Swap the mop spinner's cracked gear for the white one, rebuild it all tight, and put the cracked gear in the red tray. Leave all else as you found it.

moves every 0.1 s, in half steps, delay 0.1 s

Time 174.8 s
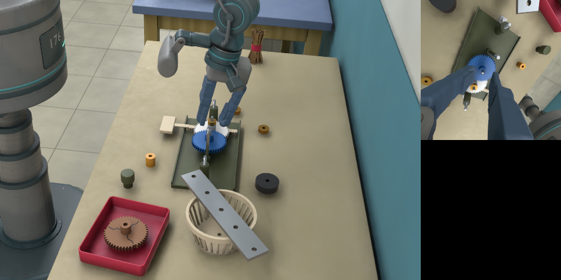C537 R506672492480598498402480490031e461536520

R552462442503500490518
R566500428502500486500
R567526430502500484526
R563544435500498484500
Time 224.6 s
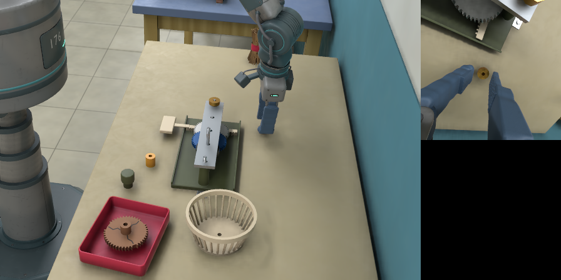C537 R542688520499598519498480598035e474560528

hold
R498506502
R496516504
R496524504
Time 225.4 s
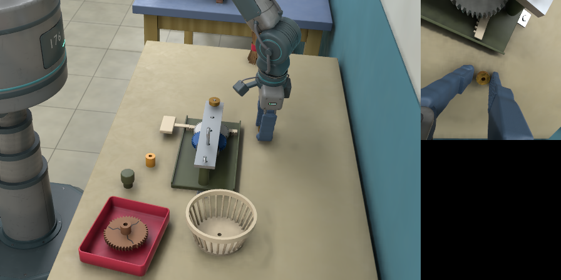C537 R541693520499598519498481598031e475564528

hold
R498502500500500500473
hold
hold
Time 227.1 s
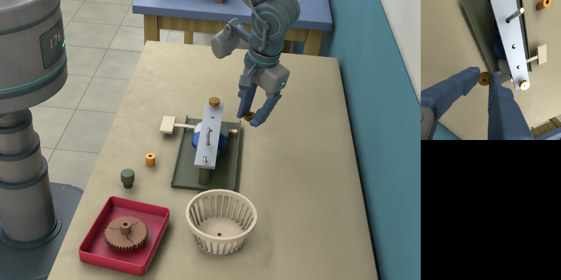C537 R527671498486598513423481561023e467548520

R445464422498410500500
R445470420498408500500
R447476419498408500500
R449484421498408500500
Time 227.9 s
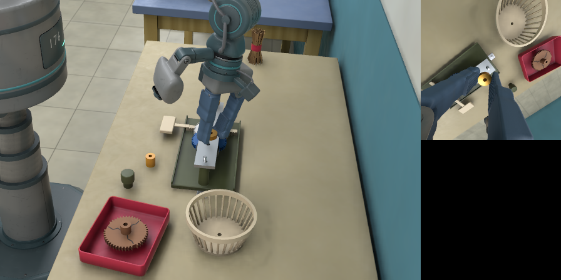C537 R505666465485598489421481442023e456537510

R500524500
hold
R498496502500502500500
hold
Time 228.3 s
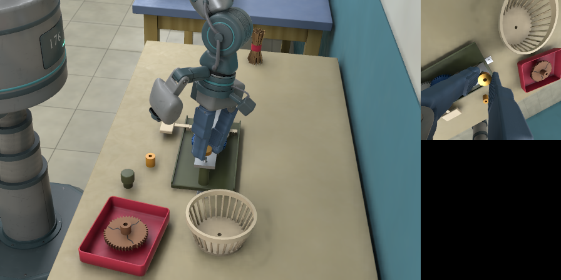C537 R504672464485598487426481436023e457540508

hold
R498504502
R498510504
R498512504
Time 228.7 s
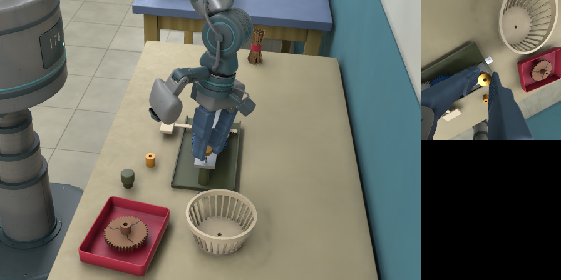C537 R504673463485598488425481437023e457541508

R498510502
R498512502
R498512502
hold
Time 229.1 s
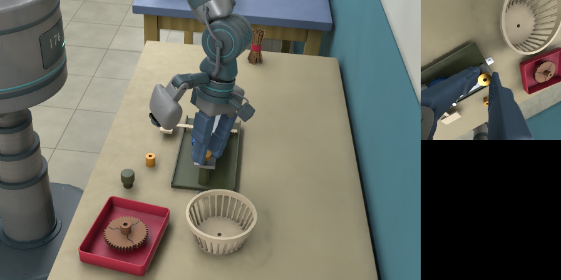C537 R504676464485598488425481437023e458543508

hold
R494500505500526500500
R493500507500558500500
R491500511500588498500
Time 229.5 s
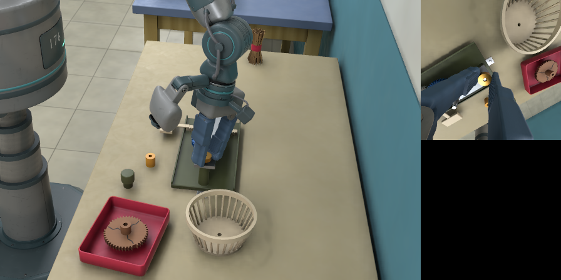C537 R504677464485598488424481438023e459544507

R494500515500608498500
R496500517500620500500
R498500516500622500500
R502500516500622498500
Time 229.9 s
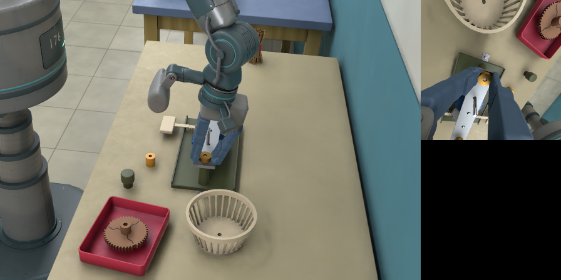C537 R504677466481598502402481511023e458548504

R506500515500622498500
R508498513500622498500
R509498511500620498500
R511498509500622500500
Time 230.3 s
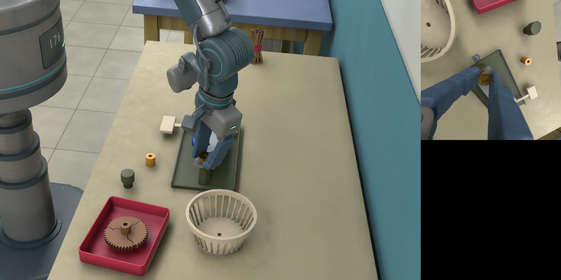C537 R505677469489598516447481583023e456548501

R513498505500622500500
R512498501500622498500
R512498499500622498500
R511498495500620500500
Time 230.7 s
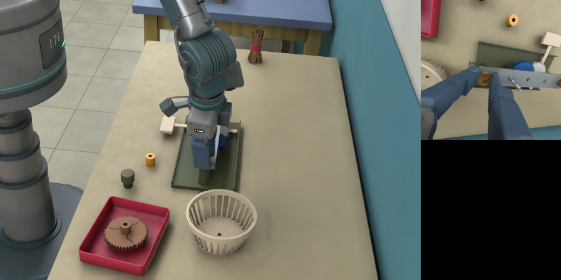C537 R508677469506598518531481593023e453544499

R509498493500620500500
R507498491500618500500
R505498489500612500500
R501498492500582498500
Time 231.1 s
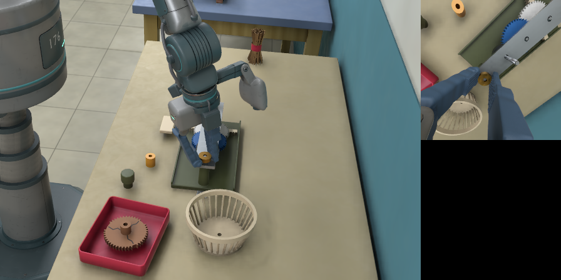C537 R510677467518598507592481535023e451539501

R500498496500548500511
R500496500500520500500
hold
hold
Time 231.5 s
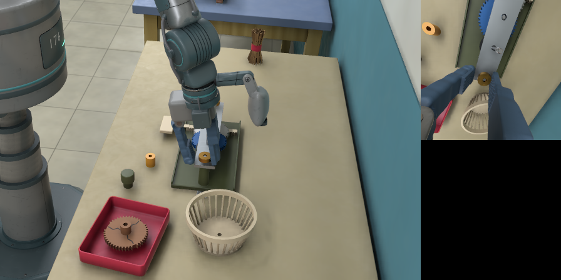C537 R511677466519598499598481494034e452538503

hold
hold
R501496506500466500500
R503496512500430500500
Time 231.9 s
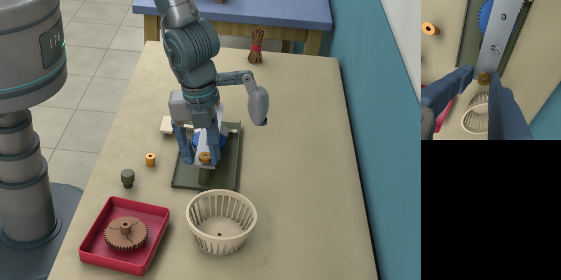C537 R511677466519598499598481497034e451538503

R500496516500402500500
R494498519500388500500
R488498517500382500500
R484498516500380500500
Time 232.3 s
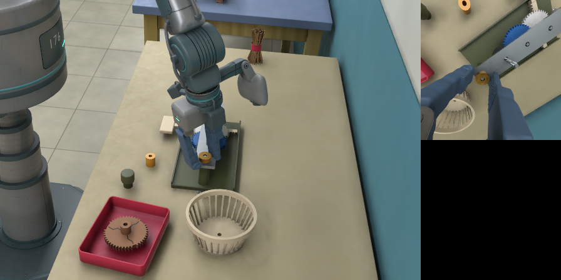C537 R510677469514598512575481564034e452540501

R481496512500380500500
R479498508500380500500
R480496502500380500500
R480496498500380502500
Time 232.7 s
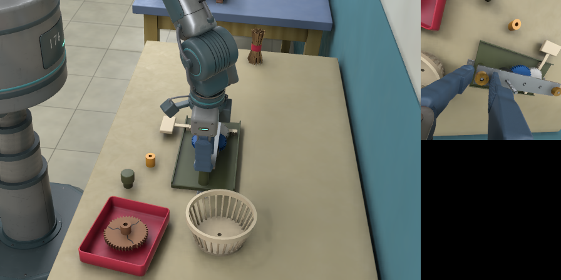C537 R507677471500598519497481598034e453544500

R481498494500380502500
R483498490500380500500
R487496487500380500500
R488496485498380500500
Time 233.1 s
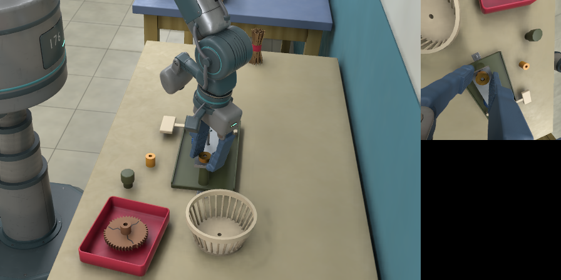C537 R503677469485598512422481559034e456547502

R492498485498380500500
R496498484498380500500
R502496484498380500500
R506496485498388500500
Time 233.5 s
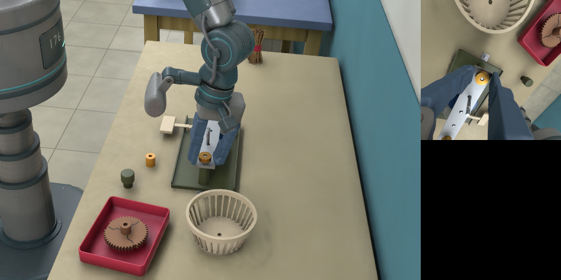C537 R502677465482598496405481476034e458546505

R507498493498418500500
R508500501498454500466
R504500504498480500500
R500500504
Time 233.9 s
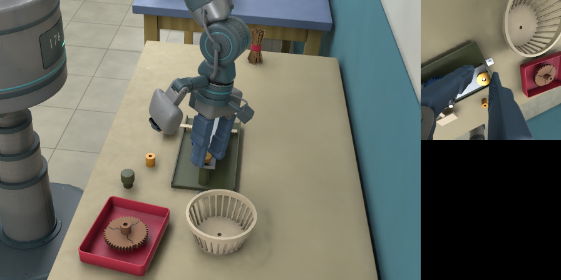C537 R504677463486598487429481432034e458543507

hold
hold
hold
hold
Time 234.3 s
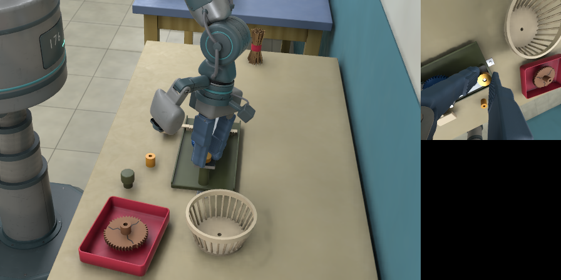C537 R504677463486598486430481431024e458543508

R496500502
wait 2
R494500505502530500500
R491500507502560500500
R491500511502590498500
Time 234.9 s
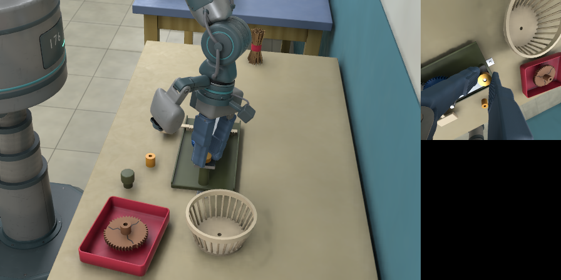C537 R504677464485598487425480437023e459544508

R492500515502610498500
R494500517502620500500
R498500518500622500500
R502500518500624498500
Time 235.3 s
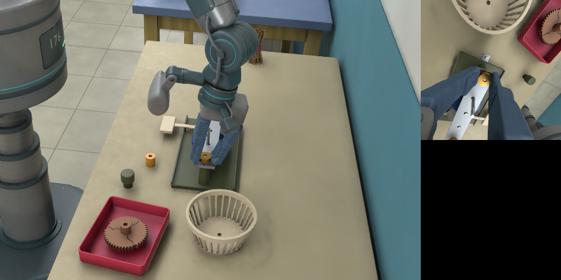C537 R503677466481598501402481504023e458548505

R504500518500624498500
R508500515500622500500
R510500513502622498500
R511500509500622498500
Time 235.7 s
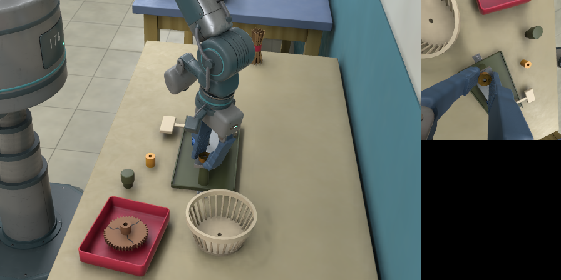C537 R505677469488598515441481579023e456548501

R513500507500622500500
R514500502500622500500
R514500498500624498500
R514500496500622498500
